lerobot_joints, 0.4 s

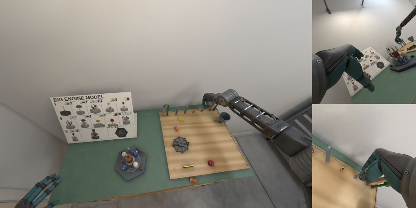R joints 65 53 -77 69 64 -44 23, 687 -405 81, 0 0 -100, 100 1 0, 5, tips 15 31 124, 16 59 126, 6 43 74, -10 40 66. L joints 93 132 -137 126 11 40 38, 299 376 150, 64 -42 -64, -55 34 -76, 96, tips 15 12 123, 21 -106 124, 4 -106 125, -13 -107 122. Torso joints 503. Base. Camera 235 -9 721, 62 -8 -78, -12 -99 0
{"right_j1.pos": 65.2, "right_j2.pos": 52.5, "right_j3.pos": -76.5, "right_j4.pos": 69.4, "right_j5.pos": 64.1, "right_j6.pos": -43.7, "right_j7.pos": 23.0, "right_grip.pos": 6, "right_thumb_x.pos": 15.2, "right_thumb_y.pos": 30.8, "right_thumb_z.pos": 124.4, "right_index_x.pos": 15.6, "right_index_y.pos": 59.3, "right_index_z.pos": 125.9, "right_middle_x.pos": 6.4, "right_middle_y.pos": 43.0, "right_middle_z.pos": 73.9, "right_ring_x.pos": -9.8, "right_ring_y.pos": 39.8, "right_ring_z.pos": 66.1, "left_j1.pos": 92.7, "left_j2.pos": 131.6, "left_j3.pos": -137.1, "left_j4.pos": 125.9, "left_j5.pos": 11.5, "left_j6.pos": 40.3, "left_j7.pos": 38.0, "left_grip.pos": 100, "left_thumb_x.pos": 15.1, "left_thumb_y.pos": 12.0, "left_thumb_z.pos": 123.1, "left_index_x.pos": 21.1, "left_index_y.pos": -105.7, "left_index_z.pos": 124.2, "left_middle_x.pos": 4.0, "left_middle_y.pos": -106.2, "left_middle_z.pos": 125.3, "left_ring_x.pos": -12.5, "left_ring_y.pos": -106.9, "left_ring_z.pos": 121.5, "t1.pos": 502.9, "forward.pos": 0.0, "left.pos": 0.0, "turn_left.pos": 0.0}

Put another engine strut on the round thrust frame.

{"right_j1.pos": 65.3, "right_j2.pos": 52.6, "right_j3.pos": -76.5, "right_j4.pos": 69.5, "right_j5.pos": 64.1, "right_j6.pos": -43.7, "right_j7.pos": 23.0, "right_grip.pos": 0, "right_thumb_x.pos": 15.7, "right_thumb_y.pos": 35.7, "right_thumb_z.pos": 123.2, "right_index_x.pos": 16.7, "right_index_y.pos": 52.0, "right_index_z.pos": 124.4, "right_middle_x.pos": 6.4, "right_middle_y.pos": 43.1, "right_middle_z.pos": 73.8, "right_ring_x.pos": -9.8, "right_ring_y.pos": 39.8, "right_ring_z.pos": 65.8, "left_j1.pos": 92.6, "left_j2.pos": 131.6, "left_j3.pos": -137.1, "left_j4.pos": 125.9, "left_j5.pos": 11.5, "left_j6.pos": 40.3, "left_j7.pos": 38.0, "left_grip.pos": 100, "left_thumb_x.pos": 15.1, "left_thumb_y.pos": 12.0, "left_thumb_z.pos": 123.1, "left_index_x.pos": 21.1, "left_index_y.pos": -105.6, "left_index_z.pos": 124.2, "left_middle_x.pos": 4.0, "left_middle_y.pos": -106.2, "left_middle_z.pos": 125.3, "left_ring_x.pos": -12.5, "left_ring_y.pos": -106.9, "left_ring_z.pos": 121.5, "t1.pos": 502.9, "forward.pos": -0.2, "left.pos": 0.0, "turn_left.pos": 0.0}
